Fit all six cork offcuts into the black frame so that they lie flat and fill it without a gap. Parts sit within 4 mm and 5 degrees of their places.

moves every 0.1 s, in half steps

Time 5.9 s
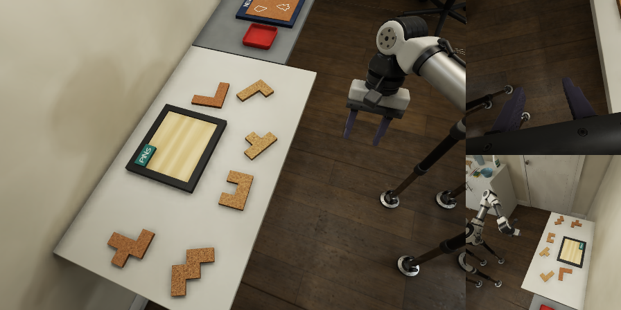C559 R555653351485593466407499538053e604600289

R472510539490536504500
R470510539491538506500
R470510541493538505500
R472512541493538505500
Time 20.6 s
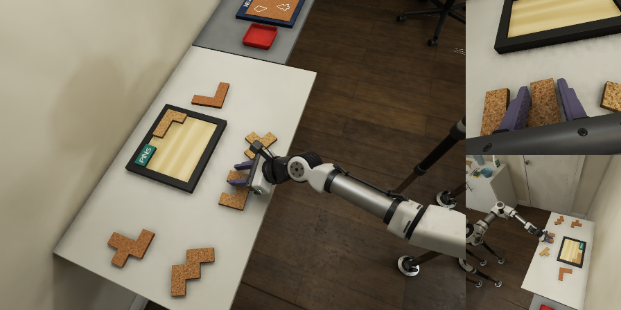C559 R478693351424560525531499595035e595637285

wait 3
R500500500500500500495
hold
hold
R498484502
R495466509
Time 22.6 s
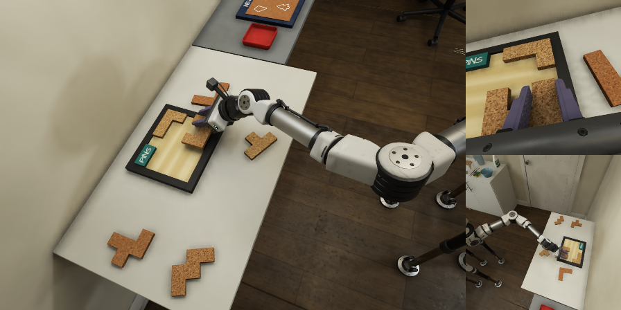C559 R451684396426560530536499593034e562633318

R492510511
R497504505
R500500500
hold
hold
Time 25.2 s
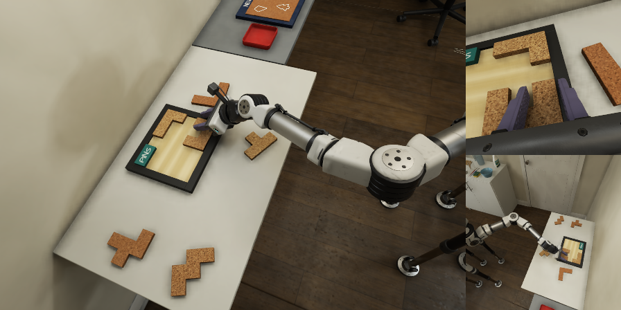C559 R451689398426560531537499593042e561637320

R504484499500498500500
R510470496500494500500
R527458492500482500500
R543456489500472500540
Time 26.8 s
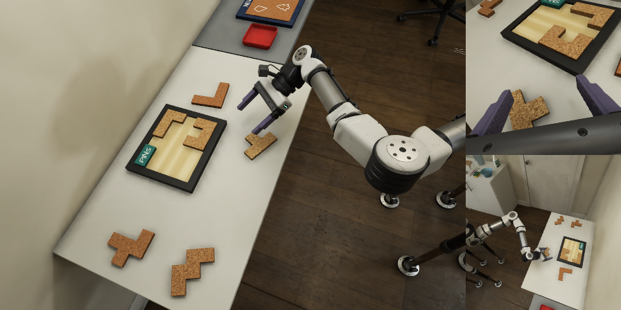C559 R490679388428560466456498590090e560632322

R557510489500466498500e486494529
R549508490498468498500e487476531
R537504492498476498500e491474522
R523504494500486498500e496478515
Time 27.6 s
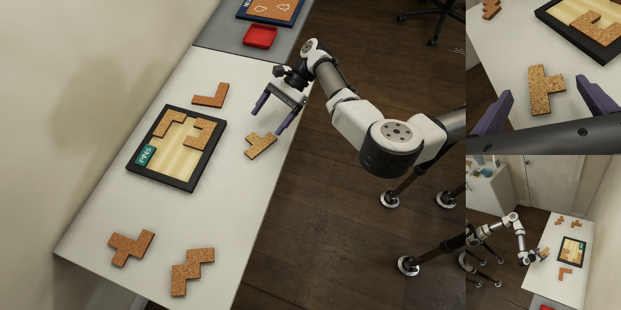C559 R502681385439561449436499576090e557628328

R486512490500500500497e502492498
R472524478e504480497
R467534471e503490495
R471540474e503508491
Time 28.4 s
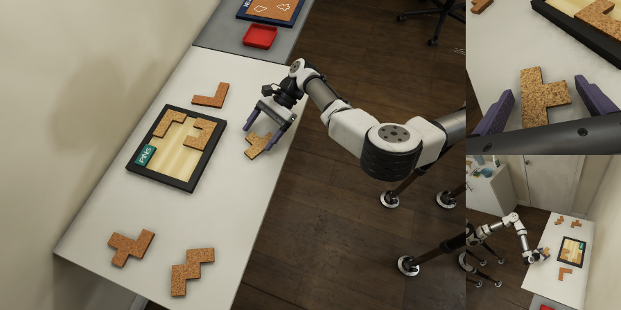C559 R495692379439561449436499576087e558629327

R500510500
hold
hold
R500500500500500500479
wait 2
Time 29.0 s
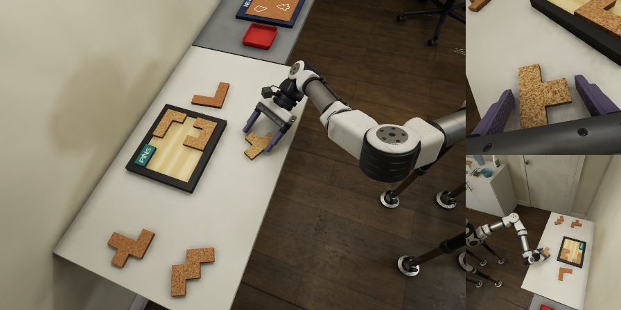C559 R495694379439561449436499576087e558630327

hold
hold
hold
hold
hold
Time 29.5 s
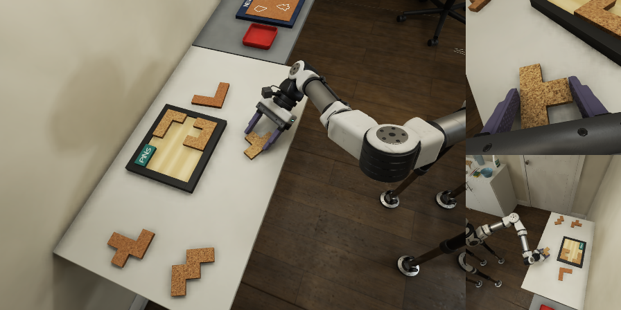C559 R495694379439561449436499576070e558630327

R498482500500502500494
R492464501500504500500
R477442506500512500500
R460434513500522500500
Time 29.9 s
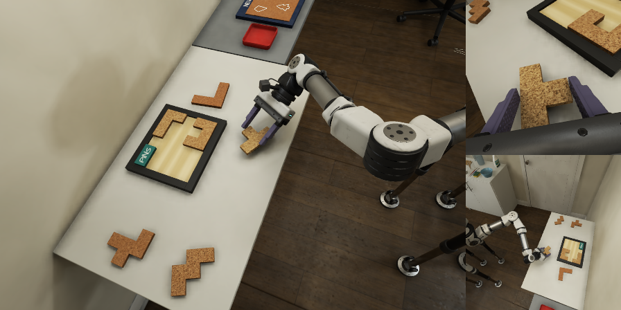C559 R491685380436561453440499580070e559626326

R444446517500532500500
R436470521500536500500e510476488
R435488521500538502500
R434494521500538502500
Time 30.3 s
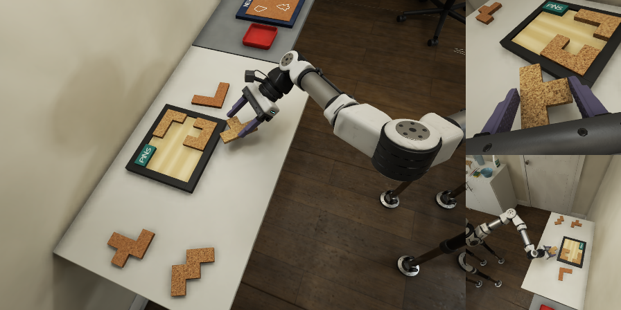C559 R478679384426560470463499593070e561621323

R435498521500540500500
R433500521500540500500
R433502523502538500500
R435502523502538500500
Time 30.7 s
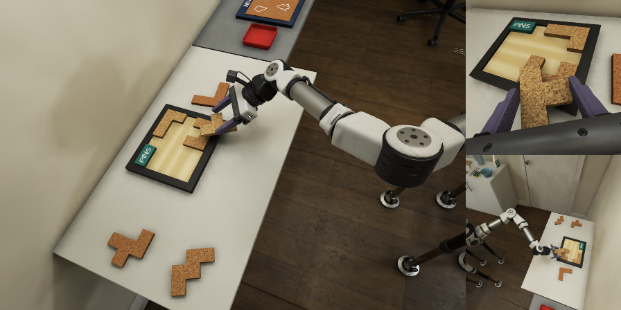C559 R465679389421561492489499599070e561623321

R435504523500538500500e498510500
R435506523500540502500e495506507
R435510525500540500500e492510513
R437516522500538500500e489518518
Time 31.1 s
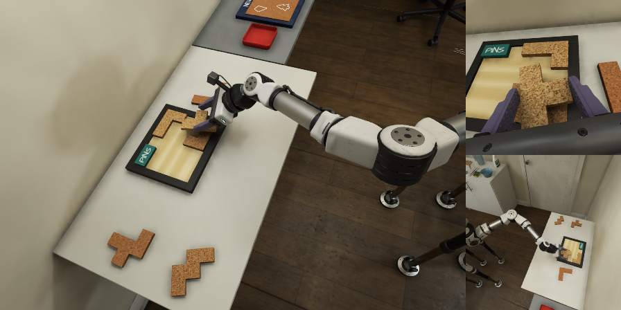C559 R451680394421560514517500599070e560625323

R441520522500536500500
R447524521502534500500
R462524514502524500500
R475520510500514500500
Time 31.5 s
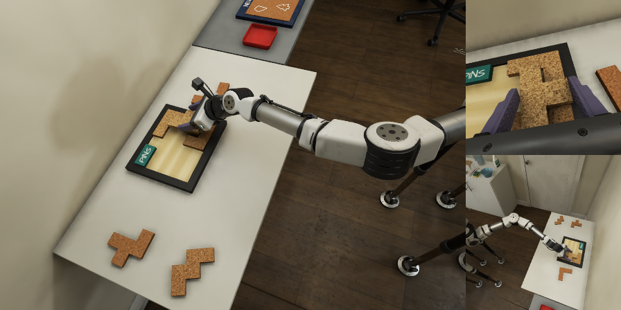C559 R441684397425560530536499593070e557629328

R490514504
R496506503500502500500
hold
R500500500
hold
R500502498
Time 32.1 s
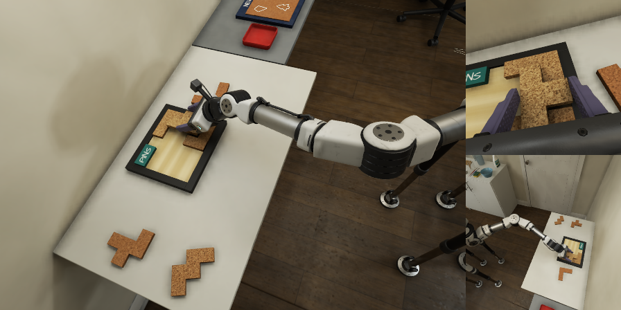C559 R440685398426560531538499593070e557631329

R497504496
R498506498
R500506500
hold
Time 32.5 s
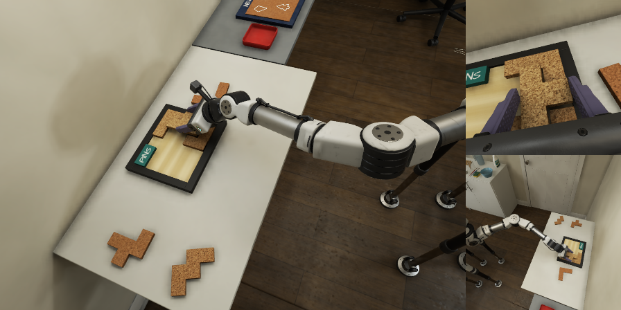C559 R440686397426560531538499593070e557631329

hold
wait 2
R502502500
R502508500
R500512500
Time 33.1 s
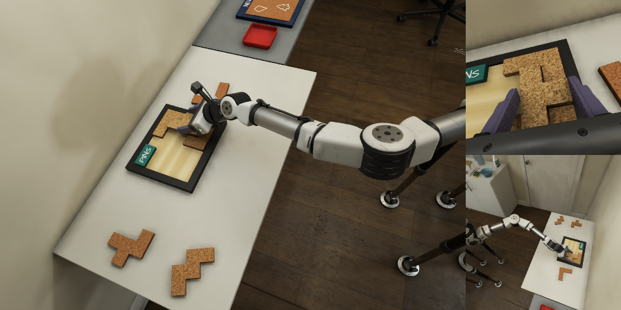C559 R440687397426560531538499593070e557632329

R498514500
R500514500
R500510498
hold
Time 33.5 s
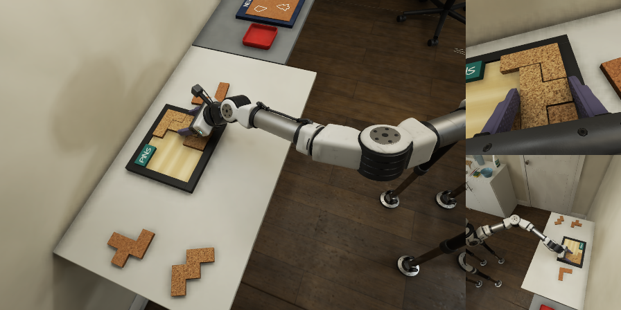C559 R440689397426560531538499593070e556633329

R500500500
hold
R500500500500500500510
R500500500500500500508
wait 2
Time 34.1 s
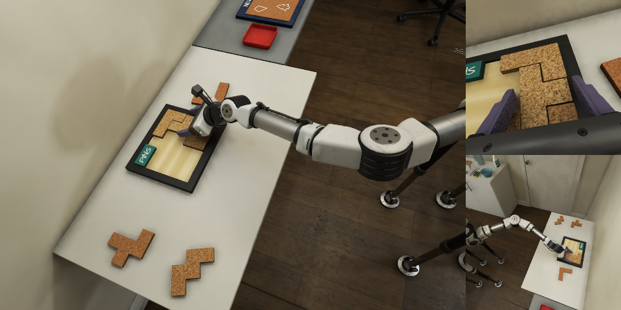C559 R440689397426560531538499593080e556634329

hold
hold
hold
hold
R500482500
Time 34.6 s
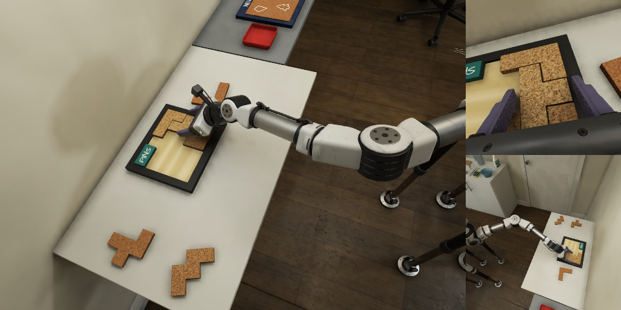C559 R440689397426560531538499593078e556634329

R504460497500498500500e503472495
R510432488500492500500e508450489
R519416479500486500511
R529422469500476500500
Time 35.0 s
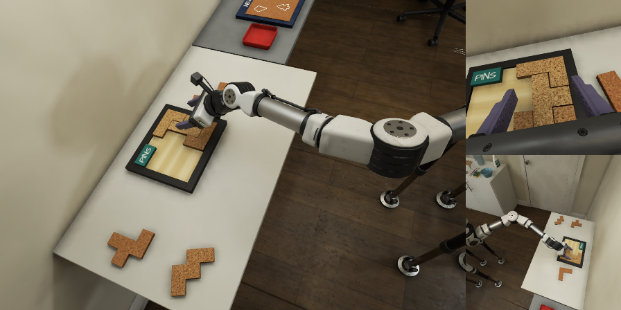C559 R443675394424560525531499595078e558625327

R540444459500466498500
R546468456500462498500
R547484454500462500500
R547492452500462500500
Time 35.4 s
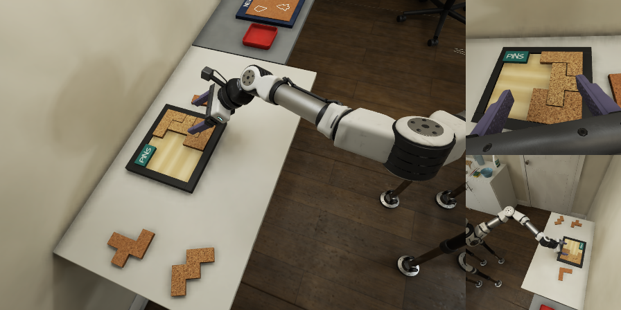C559 R453669385420560505505499600089e563616321

R547494454500462498500
R547496454500460498500e512474496
R547498454500460498500
R547498454500462498500
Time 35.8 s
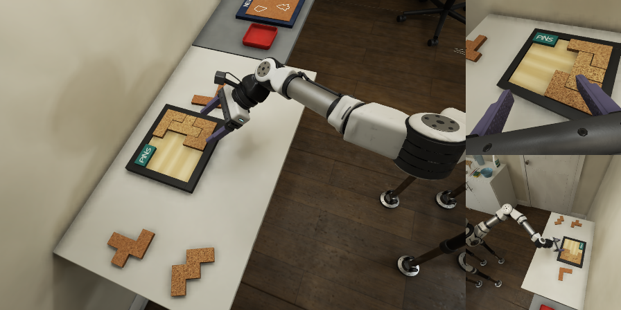C559 R462668375423561482477499597089e566611319

R547498454502462498500
R549498453502462498500e504504489
R549498453499462496500e502514488
R549502453499462496500
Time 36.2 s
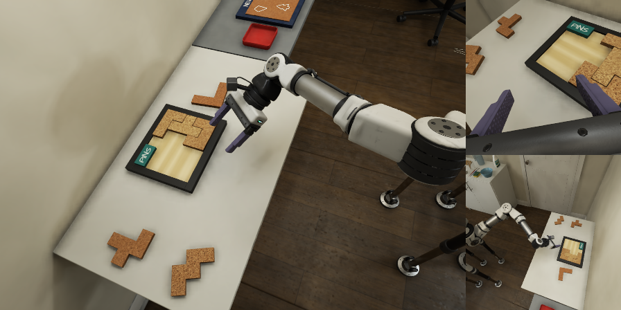C559 R472667365432563463452499588089e567611317

R547502454500460498500
R549502453500460498500
R549502455502462498500
R549502453502462498500
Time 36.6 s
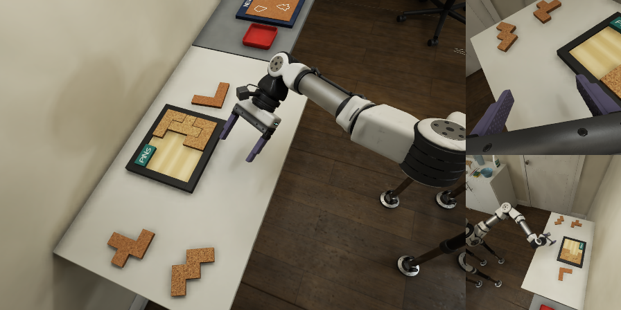C559 R483668355445564446429499571089e568611316

R549502455502462498500
R547504456500462498500e504496497
R547504456500462498500e506486499
R549504453500462500500e508486497
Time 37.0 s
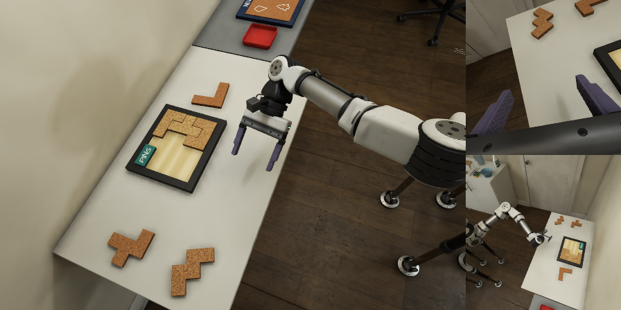C559 R493668346462565434413499549089e569610315

R549504453502462500500e507494493
R549506455502462498500
R549508455502462498500
R549510455500462498500e508502489
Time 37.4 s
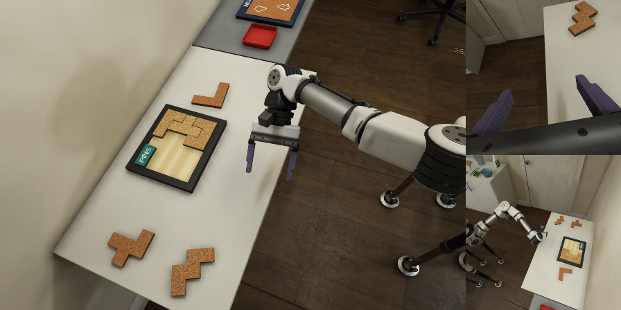C559 R503670336482566427403499523089e571610312

R549508455500462500500e511492490
R546508460500464500500e511482494
R541508465502468500500e512478496
R530504473502476500500e510486496
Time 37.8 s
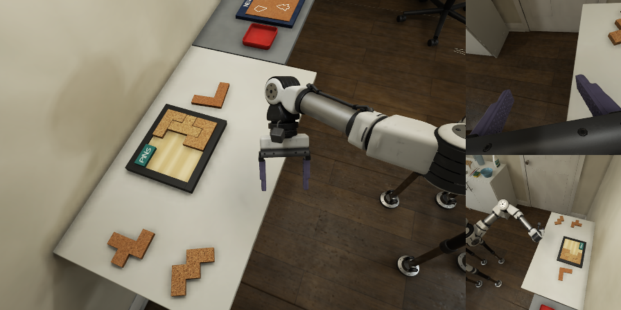C559 R512672328501566425400499499089e573607311

R519502483502484500500e507496495
R509502492
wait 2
R500500500
B506503500
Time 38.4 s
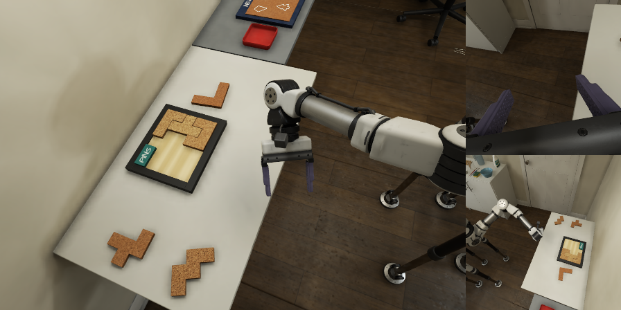C559 R514672326504567426400500494089e574607310

B516507500
R498502498 B528512501
B538517501
B547521501
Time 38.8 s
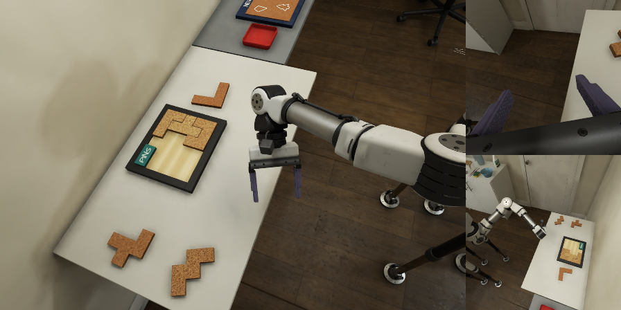C559 R504672321504567426400499494089e564607305

B554524501
B559527501
B561528501
B561528501
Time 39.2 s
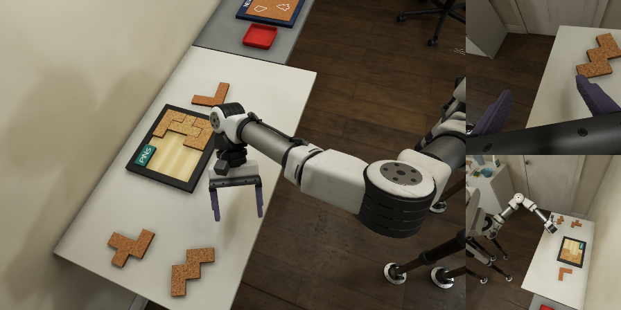C559 R480672310504567426400500494089e541607293

B559526502
B555524501
B548521501
B539518501
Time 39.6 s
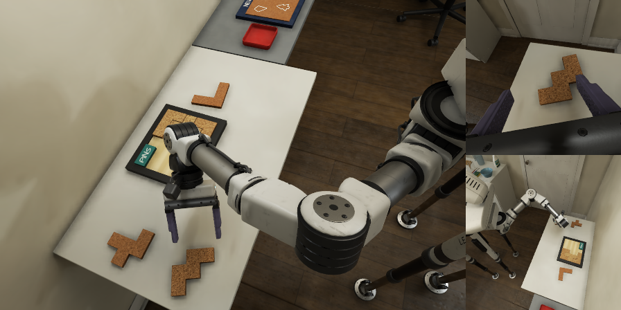C559 R457672298505567426400500493089e518607282

B529513501
B518508500
hold
hold
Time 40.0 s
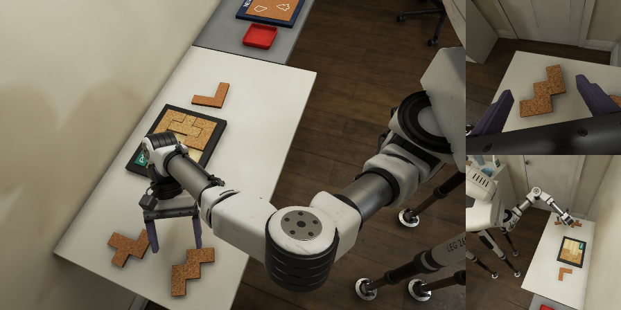C559 R448672294505567426400500493089e509607278

hold
hold
hold
hold
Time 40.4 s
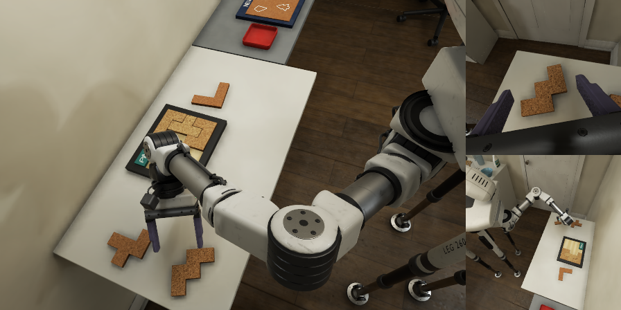C559 R449672294505567426400500493089e509607278

R500502500
R499512494
R498524488500500500521
R498528484
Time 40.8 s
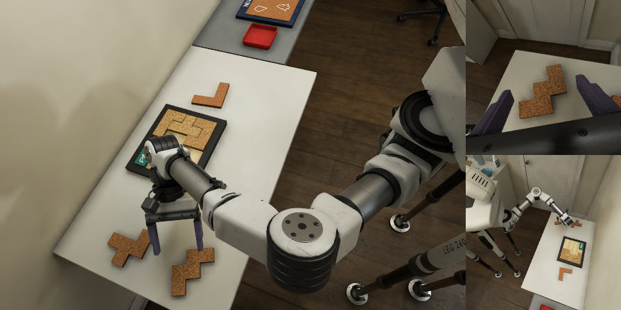C559 R449675293505567426400500493089e509608278

R496526486
R497516492
hold
hold
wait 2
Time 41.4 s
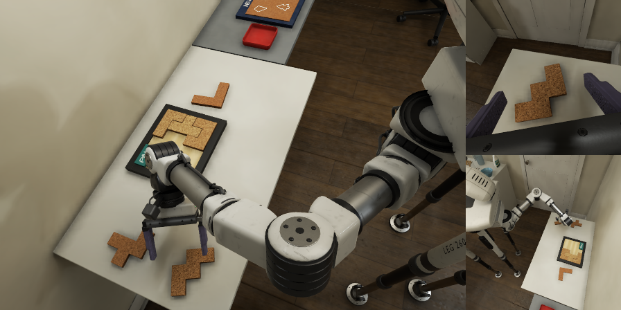C559 R448678291505567426400499493110e509610277

hold
R500516486500500500477
R500534474
R501550469
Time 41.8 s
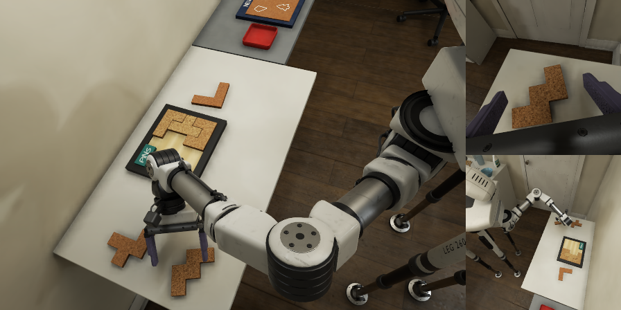C559 R448682288505567426400500493100e509612275

R501554478e499522492
R500550488498502500500
R499540494
R500528498
